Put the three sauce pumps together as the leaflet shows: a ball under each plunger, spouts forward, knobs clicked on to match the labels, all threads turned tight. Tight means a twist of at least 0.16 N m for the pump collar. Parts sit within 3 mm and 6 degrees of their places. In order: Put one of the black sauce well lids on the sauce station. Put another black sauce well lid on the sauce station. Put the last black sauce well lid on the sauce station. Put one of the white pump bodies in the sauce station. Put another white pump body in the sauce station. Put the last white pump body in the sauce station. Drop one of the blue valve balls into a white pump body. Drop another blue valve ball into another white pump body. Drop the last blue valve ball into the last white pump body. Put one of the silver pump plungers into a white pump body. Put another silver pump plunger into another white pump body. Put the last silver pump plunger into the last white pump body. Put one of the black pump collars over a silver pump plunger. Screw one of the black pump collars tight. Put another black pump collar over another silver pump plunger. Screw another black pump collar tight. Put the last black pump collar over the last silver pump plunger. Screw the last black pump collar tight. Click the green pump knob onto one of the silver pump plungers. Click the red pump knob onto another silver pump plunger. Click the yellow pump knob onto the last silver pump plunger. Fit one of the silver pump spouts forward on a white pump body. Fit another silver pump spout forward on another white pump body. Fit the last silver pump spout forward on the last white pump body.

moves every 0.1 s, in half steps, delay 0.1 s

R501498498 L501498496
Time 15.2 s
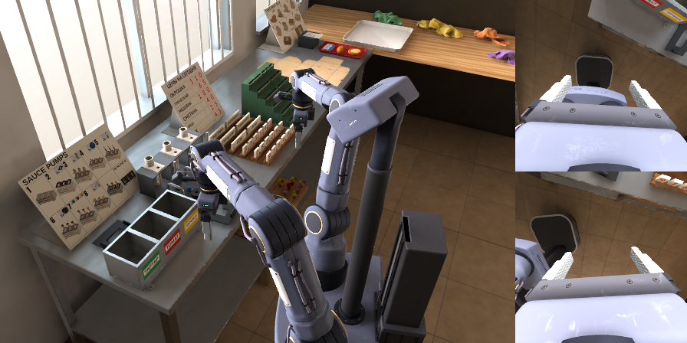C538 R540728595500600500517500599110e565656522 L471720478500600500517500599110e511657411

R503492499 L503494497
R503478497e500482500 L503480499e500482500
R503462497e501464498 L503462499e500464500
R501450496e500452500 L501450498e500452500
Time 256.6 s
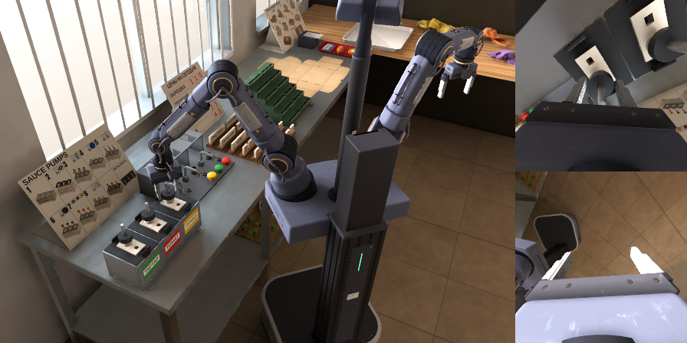C538 R694714652500600500595500531110e641641596 L422766560500600500413500450054e476651560

L500500500500396500500
L500500500500432500500
L501498498500472500500
hold
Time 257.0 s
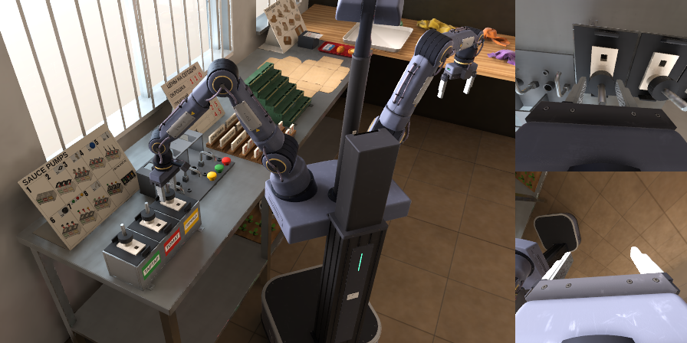C538 R694714652500600500595500531110e641641596 L422766560500600500456500410054e476651562

L501498498500500500477
hold
hold
L500500500
hold
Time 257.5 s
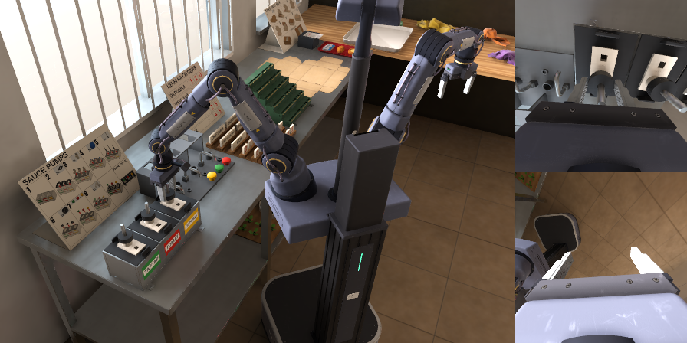C538 R694714652500600500595500531110e641641596 L422766560500600500457500410045e476651562

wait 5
L500502500
hold
hold
L500502500500546500500
L500502500500590500500
L500502500500614500500
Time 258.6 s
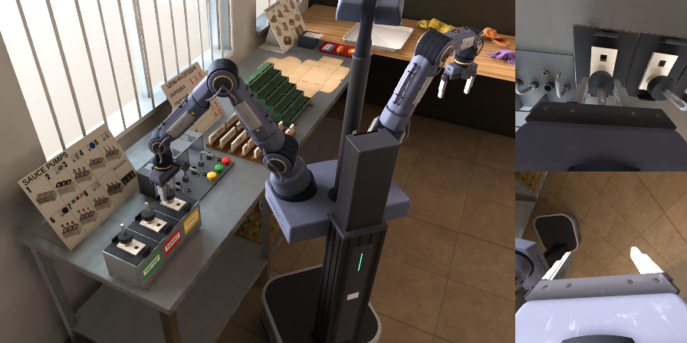C538 R694714652500600500595500531110e641641596 L422766560500600500448500415045e476651561

L500502500500618500500
L500502500500616500500
L500502500500616500500
L500502500500616500500
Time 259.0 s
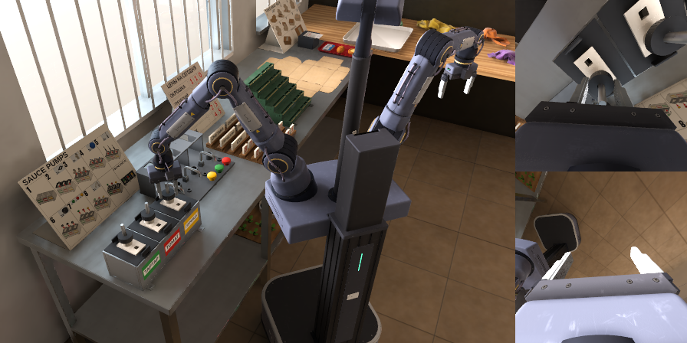C538 R694714652500600500595500531110e641641596 L422766560500600500401500488045e476651559

L500502500500618500500e500502483
L500502500500618500500
L500502500500616500500
L500502500500618500500
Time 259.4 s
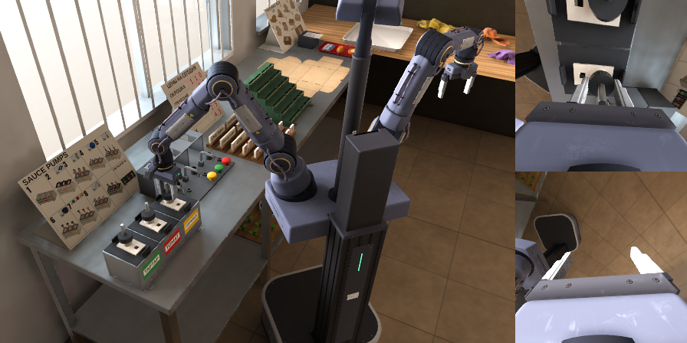C538 R694714652500600500595500531110e641641596 L422766560500600500417500556045e476651557

L500502500500616500500
L500502500500616500500
L500502500500618500500
L500502500500618500500
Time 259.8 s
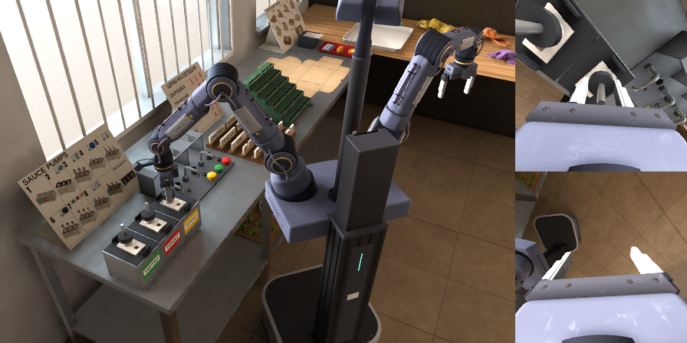C538 R694714652500600500595500531110e641641596 L422766560500600500484500599045e476651555

L500502500500616500500
L500502500500614500500
L500502500500618500500e498504482
L500502500500616500500
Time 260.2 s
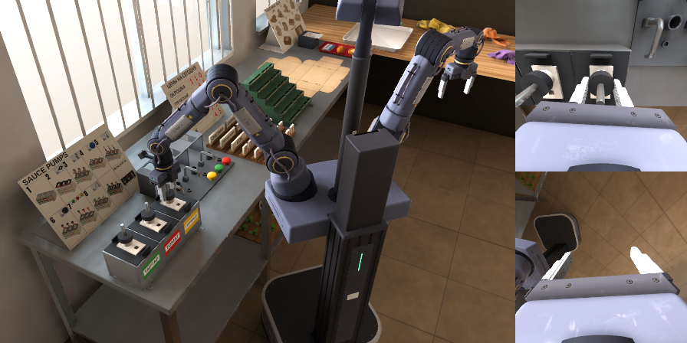C538 R694714652500600500595500531110e641641596 L422766560500600500561500579045e476652553

L500502500500616500500
L500502500500618500500
L500502500500616500500
L502502501500618500500
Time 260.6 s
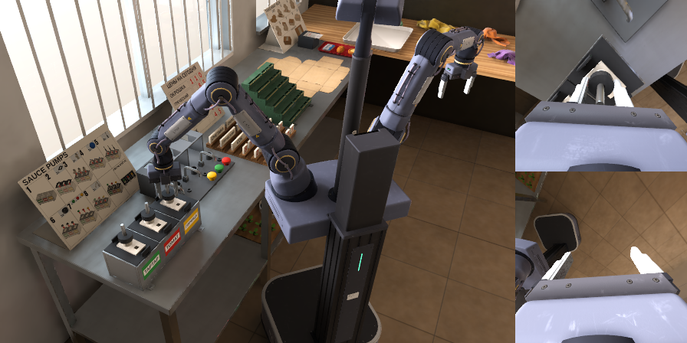C538 R694714652500600500595500531110e641641596 L422767559500600500599500511045e476652550

L501502503500620500500
L500502500500620500500
L498502499500614500500
L498502499500576500500
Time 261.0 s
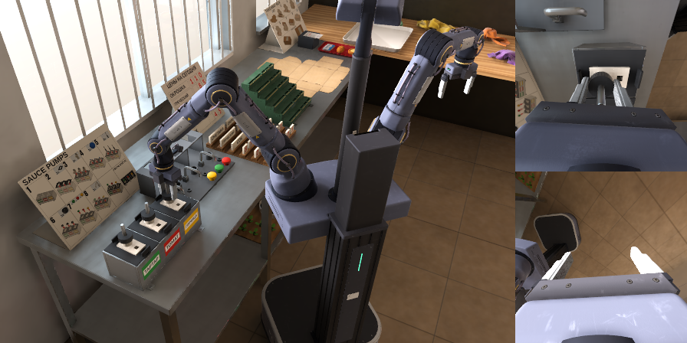C538 R694714652500600500595500531110e641641596 L422767560500600499577499436045e476653548

L501502503500534500500
hold
hold
L500502500500502500500
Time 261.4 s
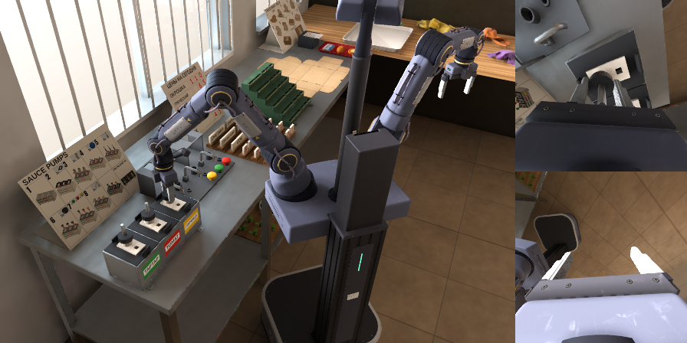C538 R694714652500600500595500531110e641641596 L422767559500600499554499416044e476653548

L500502500500498500511
hold
hold
hold
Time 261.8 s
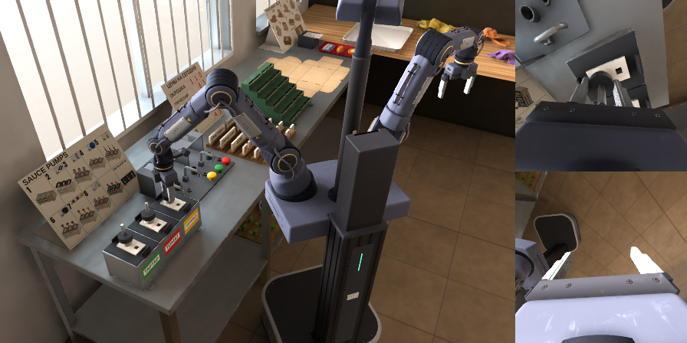C538 R694714652500600500595500531110e641641596 L422767559500600499554499416044e476653548

hold
hold
L500494500
L500476500
